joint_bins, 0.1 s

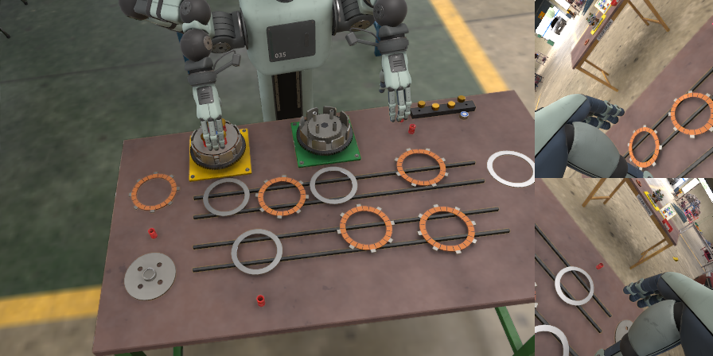R joints 153 42 55 102 70 -15 -33, 509 -241 289, 0 0 -100, 100 0 0, 81, tips 13 -10 103, 18 89 104, 3 90 105, -11 90 102. L joints 151 24 54 90 65 -22 -26, 540 159 318, 0 0 -100, -100 0 0, 81, tips 13 10 103, 18 -89 104, 3 -89 105, -11 -90 102. Torso joints 659. Base. Camera 1297 -164 1052, -63 2 -78, 14 99 -9

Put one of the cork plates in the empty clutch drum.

129 129 128 129 128 128 128 255 128 128 128 128 128 128 128 128 128 128 128 128 129 128 128 129 128 128 128 255 128 128 128 128 128 128 128 128 128 128 128 128 128 143 128 126
